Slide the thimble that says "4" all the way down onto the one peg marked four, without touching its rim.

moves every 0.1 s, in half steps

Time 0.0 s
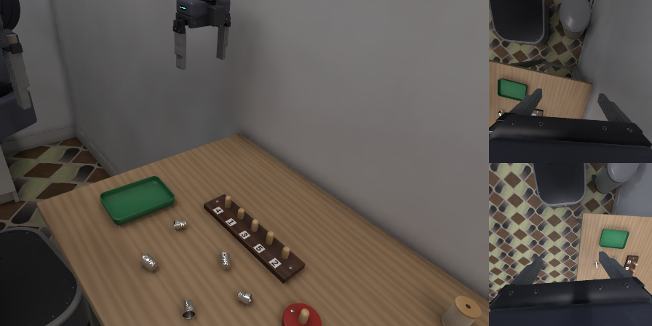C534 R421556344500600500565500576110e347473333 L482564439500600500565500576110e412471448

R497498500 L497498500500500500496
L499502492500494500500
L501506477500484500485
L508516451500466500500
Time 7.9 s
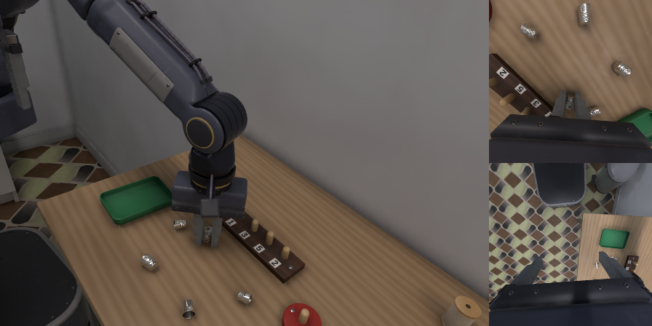C534 R421556344500600500565500576110e347473333 L495613354500600500400500505016e436514386

hold
hold
hold
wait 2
L499496502506500500500
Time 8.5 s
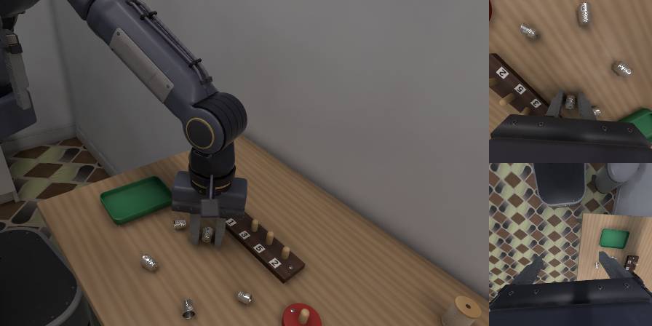C534 R421556344500600500565500576110e347473333 L495613354500600500400500505028e436514386

L499494502514500499500
L497494500523500498500
L497494503528500498500
L497496500529500496500
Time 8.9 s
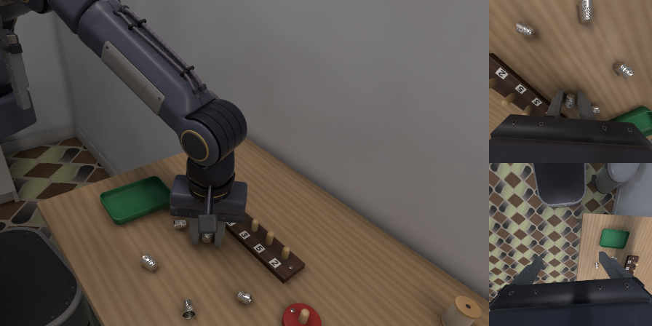C534 R421556344500600500565500576110e347473333 L495612354500599515400500505028e434519381

L497498500531500498500
L499498502525500498500
L499498502517500499500
L496498502508500499500
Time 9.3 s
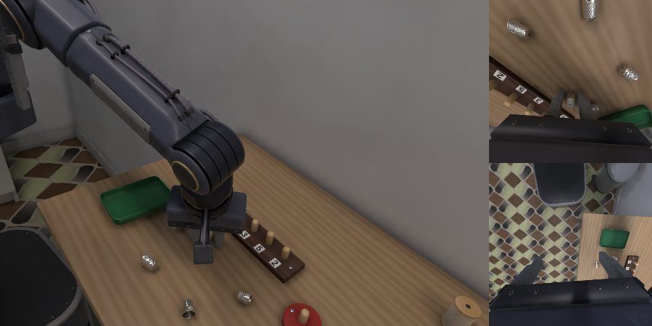C534 R421556344500600500565500576110e347473333 L495612354502595532400500505028e432529376

hold
hold
L499498502
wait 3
L496498502500502500500
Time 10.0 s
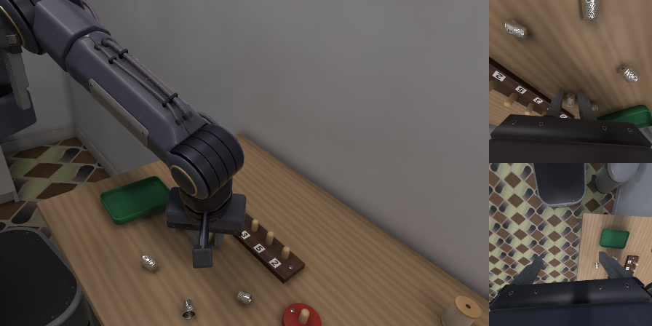C534 R421556344500600500565500576110e347473333 L495612354502594534400500505028e432530376

L496500502500504500496
hold
hold
hold
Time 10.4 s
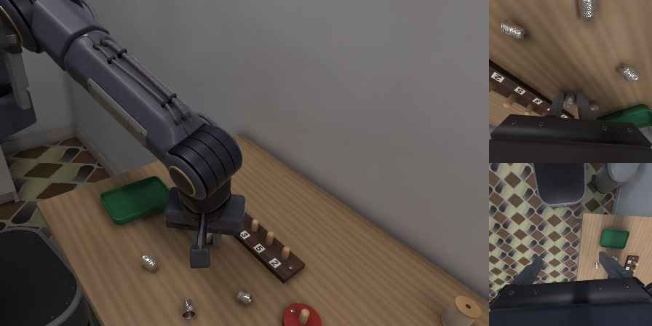C534 R421556344500600500565500576110e347473333 L494612354502594534400500506024e432529375

L499498502500500500496
hold
L497498500500500500496
hold
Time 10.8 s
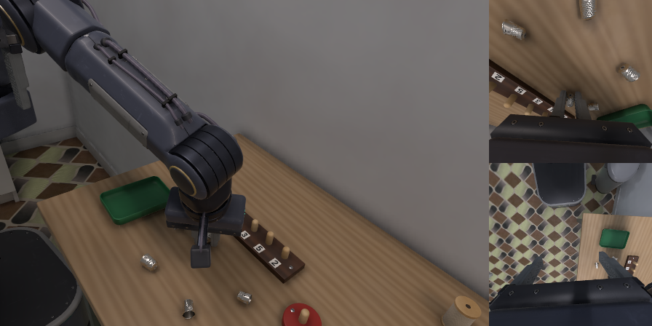C534 R421556344500600500565500576110e347473333 L495612354502594534400500506017e432529375

L497498500500500500496
hold
L499496502
L499484502
L499472502
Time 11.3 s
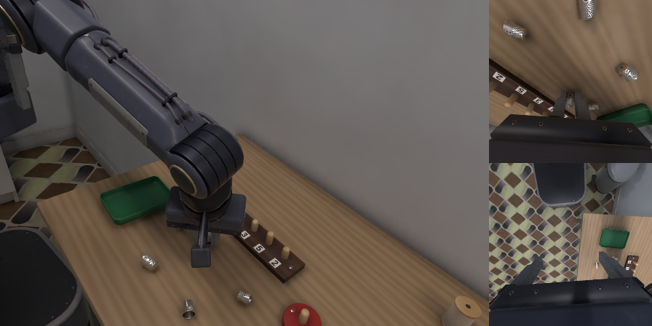C534 R421556344500600500565500576110e347473333 L495611354502594534400500506016e432529376

L496468502
L496472502
L497484500
L499494502
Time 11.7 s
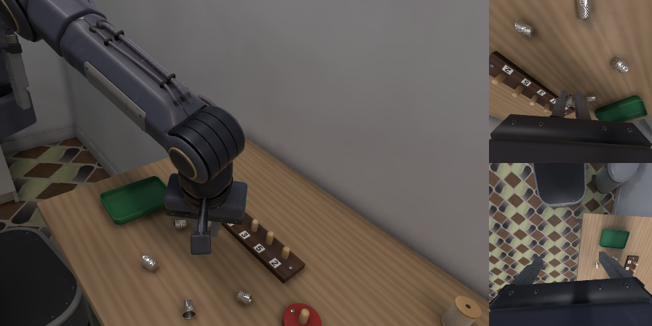C534 R421556344500600500565500576110e347473333 L494606354502594534400500506016e432525376

hold
hold
L499486504496500499500
L500476506487498500500
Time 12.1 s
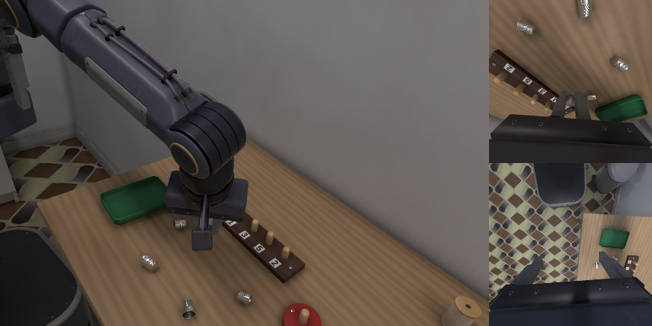C534 R421556344500600500565500576110e347473333 L495605354502595531400500506016e431524376

L502470510474496499500
L503472515466496497500
L503476518463496497500
L503484515462496499500
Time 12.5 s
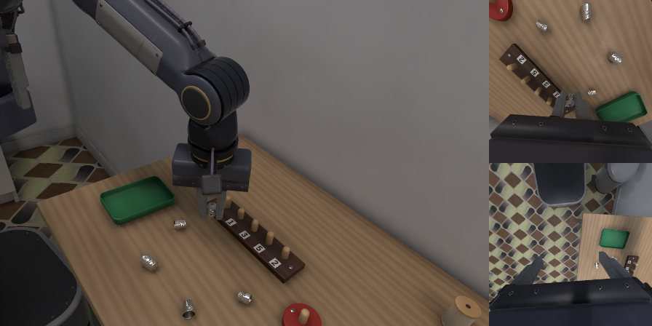C534 R421556344500600500565500576110e347473333 L496600357503600507400503503016e431508385

L504490517462496499500
L504494517462496499500
L504498517462496499500
L506498518460496497500
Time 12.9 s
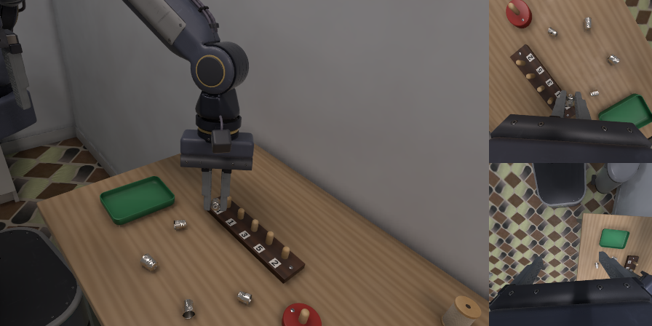C534 R421556344500600500565500576110e347473333 L497599361504598478400504499016e435498399

L504498517460496497500
L504496517462496499500
L504496517462496499500
L504498517462496499500
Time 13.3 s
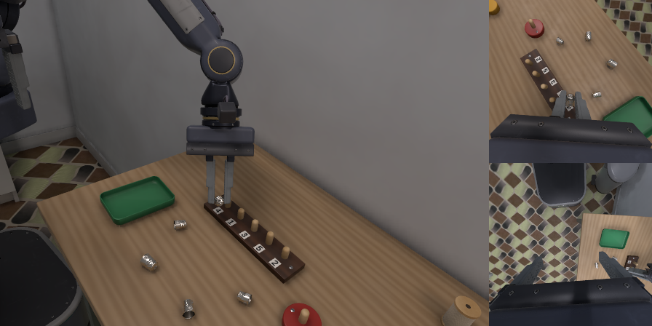C534 R421556344500600500565500576110e347473333 L499599365507587452400505494016e440496417

L506498518460496497500
L506496518460496497500
L504496517462496499500
L503498515462496499500
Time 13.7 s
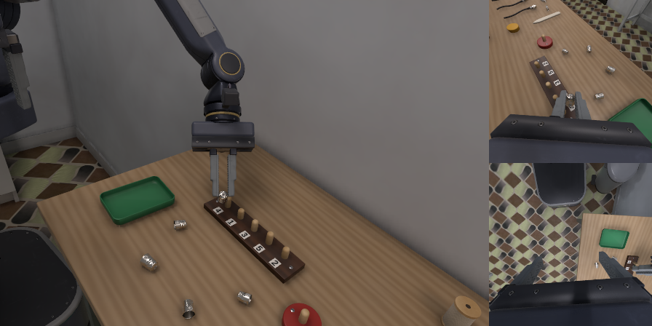C534 R421556344500600500565500576110e347473333 L500599368510570429401504490016e445502437

L503498515462496499500
L504496517460496497500
L504496517460496497500
L506498518462496499500
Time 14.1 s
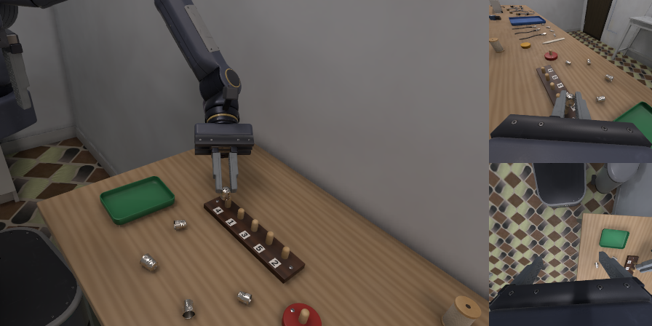C534 R421556344500600500565500576110e347473333 L502599372514546412401502485016e448514454

L504496517466496497500
L502494513470498498500
L501494508477498499500
L500496506487498500500
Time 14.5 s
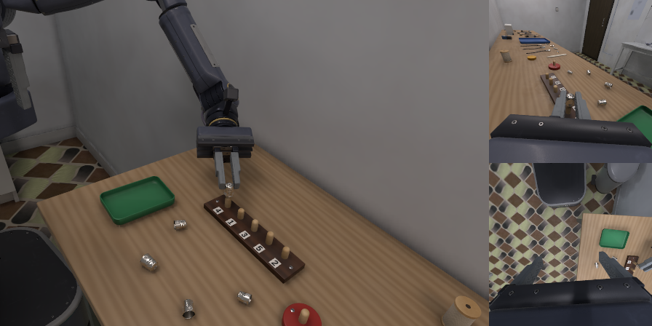C534 R421556344500600500565500576110e347473333 L503598375516528405401500483016e449525463

hold
L497498500498500499500
L496498499
hold
hold
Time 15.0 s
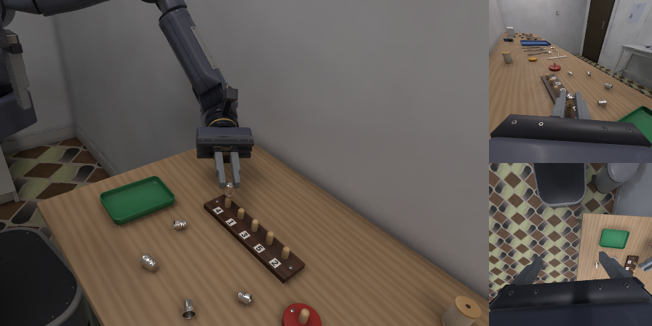C534 R421556344500600500565500576110e347473333 L503598375516527405401500483016e449526464

hold
hold
hold
L497498497
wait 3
L498502499
L498508499
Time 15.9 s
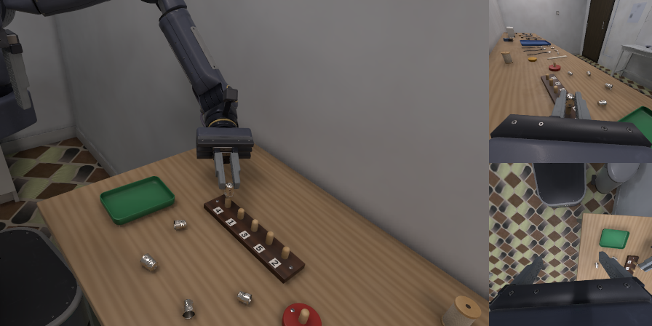C534 R421556344500600500565500576110e347473333 L503598375516527405401500483016e449527463

L498512499
L497512500
L497514500
L497516500
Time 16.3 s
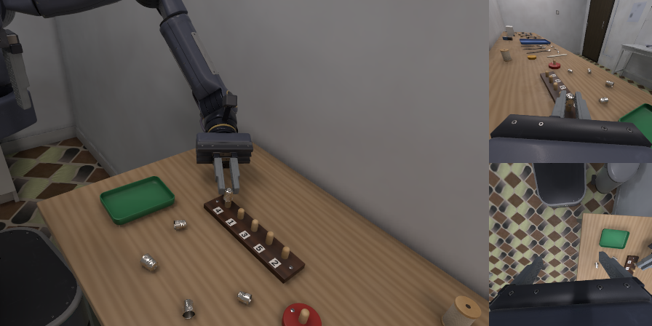C534 R421556344500600500565500576110e347473333 L503601374516527405401500483016e450529463

L497516500
L497514500
L497510500
L499508502
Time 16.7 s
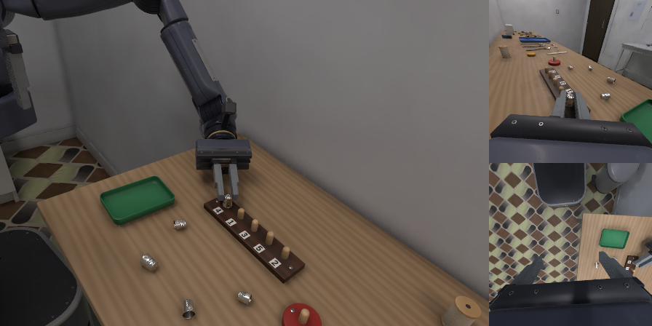C534 R421556344500600500565500576110e347473333 L503605374516527405401500483016e450532463

L500504500
L498502499
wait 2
L497500500
L497500500502500501512
hold
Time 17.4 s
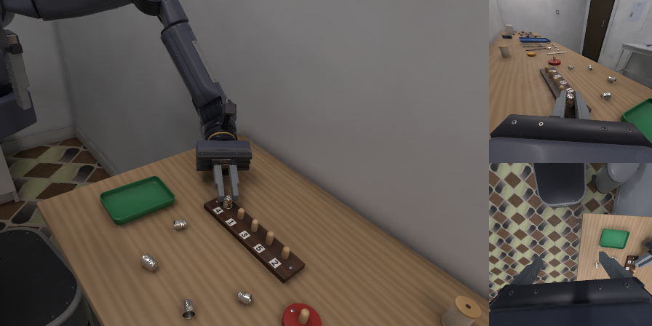C534 R421556344500600500565500576110e347473333 L503605374516526405401500483016e450533463

hold
hold
L498496499
hold
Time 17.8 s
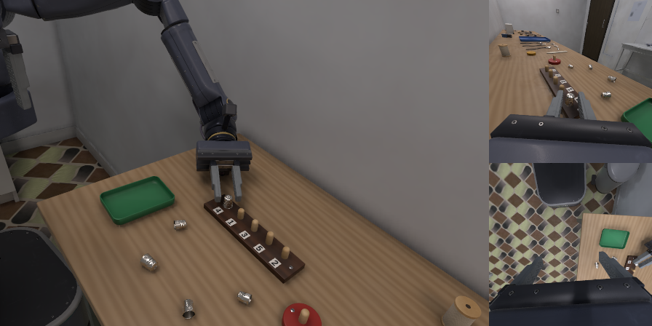C534 R421556344500600500565500576110e347473333 L503606374516527405401500483028e450533463

L497494500
L497486503
L496474507500500500506
L495452512
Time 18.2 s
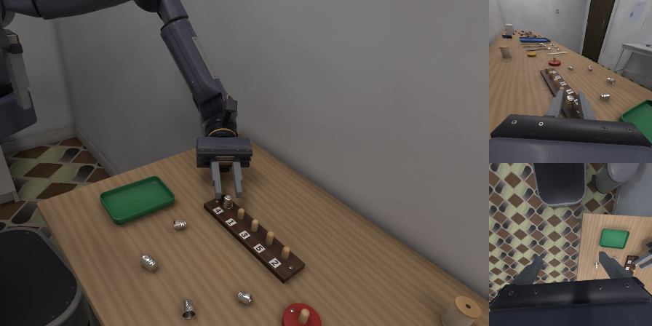C534 R421556344500600500565500576110e347473333 L503603375516527405401499483028e450530463

L494432516500500500517
L495418522
L495416522498500499519
L494432516
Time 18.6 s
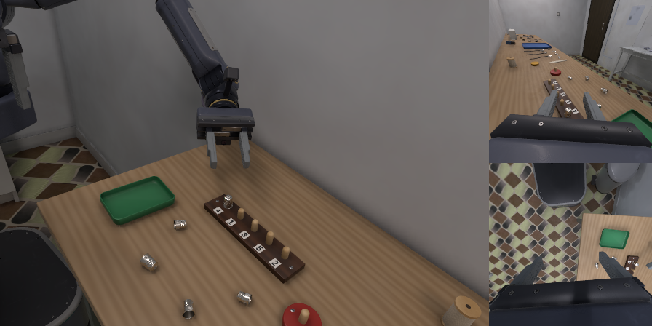C534 R421556344500600500565500576110e347473333 L502587379517527405401500483050e445517466

L494452510
L496474505
hold
hold
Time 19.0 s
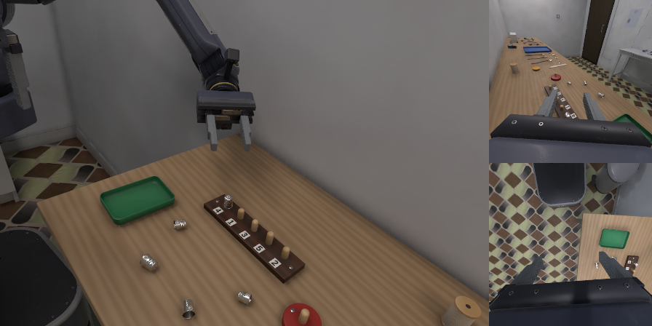C534 R421556344500600500565500576110e347473333 L502581381516526405401500483050e443512466

L497498500
hold
hold
hold
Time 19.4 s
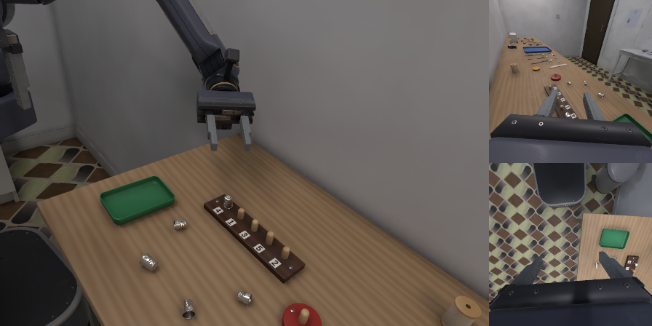C534 R421556344500600500565500576110e347473333 L502581381516526405401500483050e443512467

hold
hold
hold
hold
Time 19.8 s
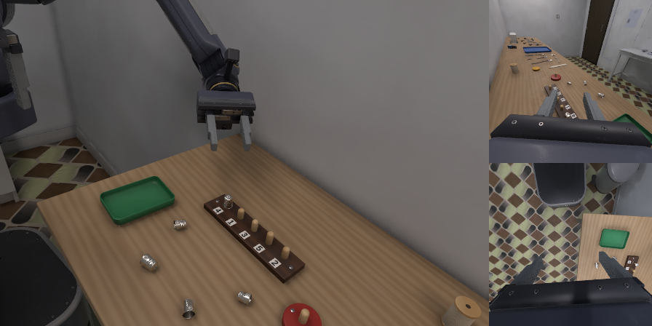C534 R421556344500600500565500576110e347473333 L502581381516526405401500483050e443512467

done
